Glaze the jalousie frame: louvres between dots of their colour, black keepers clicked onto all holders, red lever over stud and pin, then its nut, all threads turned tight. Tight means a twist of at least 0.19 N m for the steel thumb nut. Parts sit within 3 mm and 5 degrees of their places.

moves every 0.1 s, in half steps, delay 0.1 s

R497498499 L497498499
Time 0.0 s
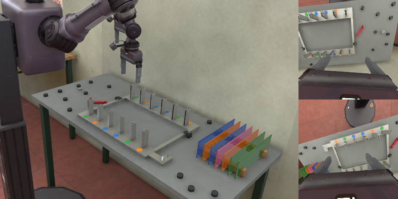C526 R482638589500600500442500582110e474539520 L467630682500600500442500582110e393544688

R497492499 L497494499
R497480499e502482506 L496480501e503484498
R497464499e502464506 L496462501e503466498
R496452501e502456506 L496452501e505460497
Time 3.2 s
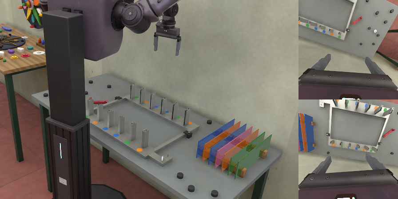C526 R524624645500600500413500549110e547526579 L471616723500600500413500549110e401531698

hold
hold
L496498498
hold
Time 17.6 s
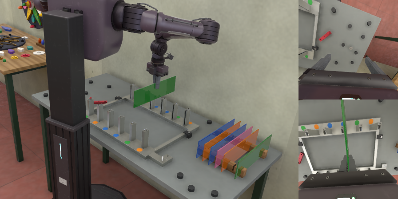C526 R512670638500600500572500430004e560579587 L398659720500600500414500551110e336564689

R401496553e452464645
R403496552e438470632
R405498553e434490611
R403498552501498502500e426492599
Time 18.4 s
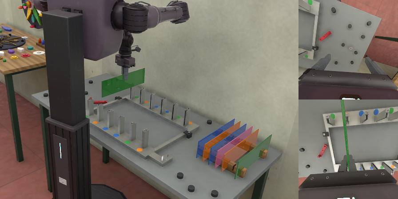C526 R470670663500600500572500431004e532572639 L397659720500600500414500551110e336564688

R440514532
R463516520
R484516505
R496508501
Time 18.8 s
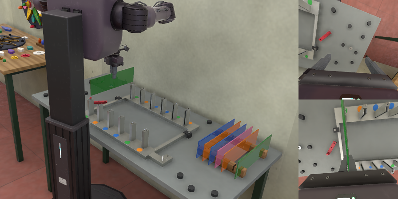C526 R455673671500600500572500431004e519575647 L397659720500600500414500551110e336564689

hold
R501498497
hold
hold
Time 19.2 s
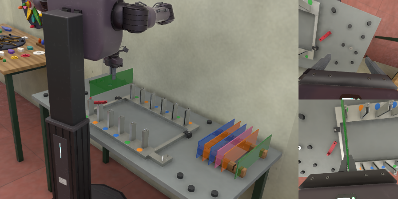C526 R455675671500600500572500431004e518576647 L398659720500600500414500551110e336564689

hold
R504498495
L501496494
hold
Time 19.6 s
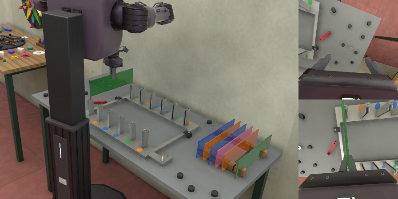C526 R455675671500600500572500431004e518576647 L397659720500600500414500551110e336564689

R502496496
hold
hold
R501498497500502500500
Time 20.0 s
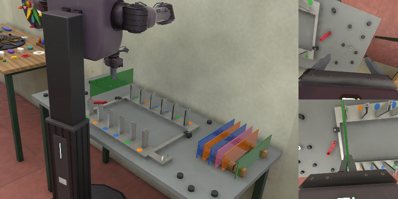C526 R455675671500600500572500431004e519576647 L397658719500600500414500551110e336564688

hold
hold
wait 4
R499510498
R500522500
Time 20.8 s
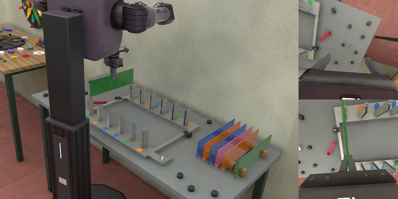C526 R455675671500600500572500430004e519577647 L397658719500600500414500551110e336564688

R500522500
R501516497
hold
hold
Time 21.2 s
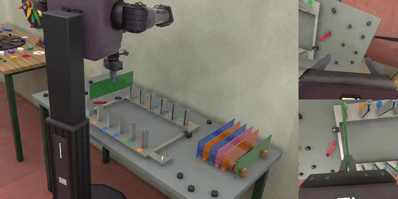C526 R455680671500600500572500430004e517579647 L397658719500600500414500551110e336564688

hold
hold
R501514497
R501534497
